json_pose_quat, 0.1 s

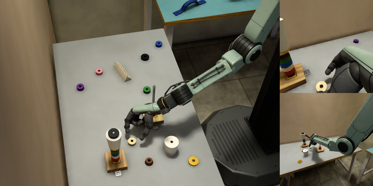R 740 152 859, 43 37 -82, 65 -76 0, 30, tips 19 22 149, 19 90 150, 8 52 89, -14 49 80. Camera 1012 1035 2228, -20 -61 -77, -95 30 1
{"arm": {"position": [0.740, 0.152, 0.859], "rotation": [0.105, -0.896, -0.328, -0.280], "gripper": 0.030, "thumb": [0.019, 0.022, 0.149], "index": [0.019, 0.090, 0.150], "middle": [0.008, 0.052, 0.089], "ring": [-0.014, 0.049, 0.080]}}

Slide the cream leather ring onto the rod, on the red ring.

{"arm": {"position": [0.743, 0.147, 0.846], "rotation": [0.103, -0.895, -0.330, -0.283], "thumb": [0.020, 0.022, 0.149], "index": [0.019, 0.089, 0.150], "ring": [-0.014, 0.049, 0.079]}}
